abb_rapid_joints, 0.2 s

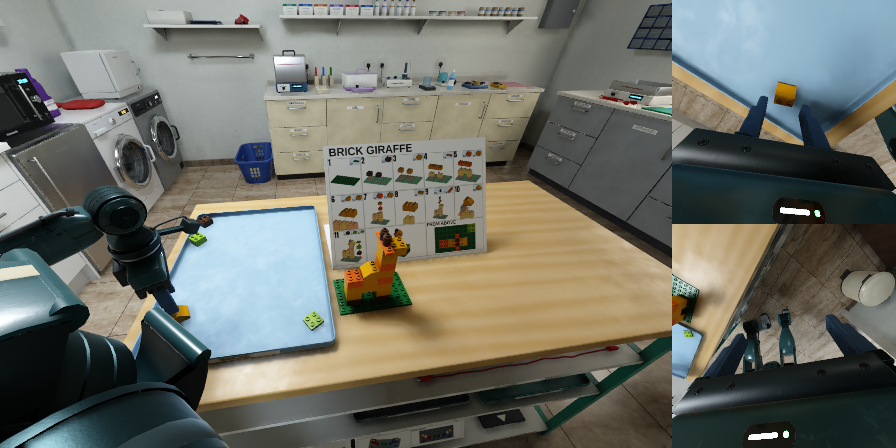R joints 124 45 -96 99 117 -104 56, 422 -201 315, 0 0 -100, 0 -100 0, 110. L joints 110 125 -110 127 78 -94 -20, 201 497 64, 1 1 -100, -41 -91 -2, 45. Torso joints 381. Base. Camera 103 47 484, 68 43 -59, 54 -84 0
T_ROB_R: MoveAbsJ [123.6,44.5,-95.9,99.0,116.7,-103.6,56.4], vmax, fine, tool0;
T_ROB_R: g_MoveTo 110.0;
T_ROB_L: MoveAbsJ [110.5,125.3,-110.1,127.2,78.0,-94.1,-20.5], vmax, fine, tool0;
T_ROB_L: g_MoveTo 44.7;
Set_torso [380.5];
Set_base [0.0,0.0,0.0];

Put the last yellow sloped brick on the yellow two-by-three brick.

T_ROB_R: MoveAbsJ [123.7,44.5,-95.9,98.8,116.8,-103.8,56.4], vmax, fine, tool0;
T_ROB_L: MoveAbsJ [110.4,125.7,-113.9,126.9,75.6,-90.9,-20.5], vmax, fine, tool0;
Set_torso [379.5];
Set_base [-0.1,0.0,0.0];
